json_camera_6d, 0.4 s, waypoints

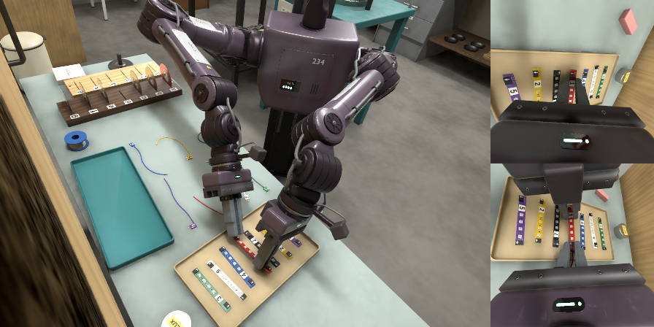R -20 136 649, 14 99 -6, -57 3 -82, 9. L 33 186 613, -43 84 34, -58 4 -81, 11. Camera 578, 10 -71 -69
{"right": {"position": [-0.020, 0.136, 0.649], "rotation": [0.808, -0.152, -0.569, -0.571, 0.034, -0.821], "gripper": 0.009}, "left": {"position": [0.033, 0.186, 0.613], "rotation": [0.695, 0.545, -0.469, -0.579, 0.038, -0.814], "gripper": 0.011}}

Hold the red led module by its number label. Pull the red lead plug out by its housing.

{"right": {"position": [-0.024, 0.133, 0.651], "rotation": [0.808, -0.154, -0.568, -0.570, 0.035, -0.821], "gripper": 0.000}, "left": {"position": [0.034, 0.188, 0.612], "rotation": [0.695, 0.546, -0.468, -0.578, 0.036, -0.815], "gripper": 0.000}}
